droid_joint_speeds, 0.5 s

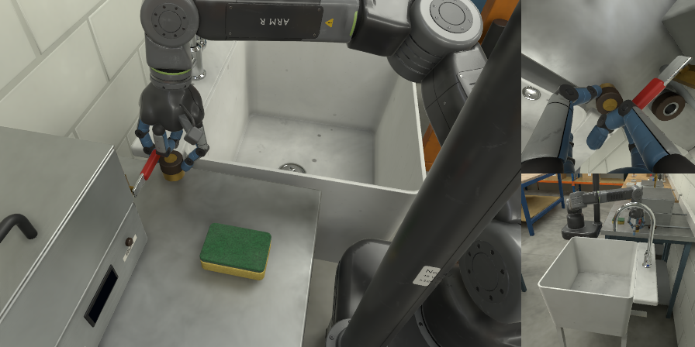R joints -19 67 95 90 118 -87 -154, 159 508 937, -14 9 -99, 10 99 8, 35, tips 0 -24 147, -21 0 95, 0 27 148, -104 0 137. Camera -259 278 1414, 66 12 -75, 20 -98 2

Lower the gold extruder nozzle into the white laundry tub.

[0.14, -0.02, 0.04, 0.07, 0.02, 0.00, 0.07, 0.86, 0.000, 0.003, -0.006, 0.000, 0.000, 0.000, 0.000, -0.008, -0.004, 0.000, 0.000, 0.000]
